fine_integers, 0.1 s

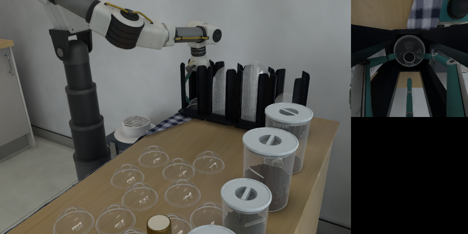R 401 283 46, 1 9 -100, -86 51 4, 91, tips 0 -50 200, 43 24 200, -48 28 200. Base. Camera 1008 -868 579, -49 76 -42, 85 52 -4
40051,28315,4626,-15248,26851,1132,9069,0,-5009,19970,4337,2442,19982,-4791,2775,19955,0,0,0

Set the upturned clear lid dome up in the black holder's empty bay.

39995,28271,5327,-15367,26875,1130,14480,0,-7914,19760,8025,6208,19069,-4818,2748,19953,7,-2,0
